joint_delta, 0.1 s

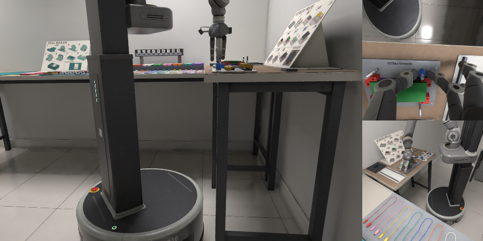R joints 19 31 20 130 -30 24 -38, 474 4 893, 4 3 -100, 61 79 5, 18, tips 0 -23 175, 30 95 176, 0 18 177, -30 108 170. Torso joints 816. Base. Camera -380 -998 909, 51 82 -26, 85 -53 -2

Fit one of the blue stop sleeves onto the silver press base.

R535466533508507533506507t500497500i500505498m500505500r500503498 B500500500
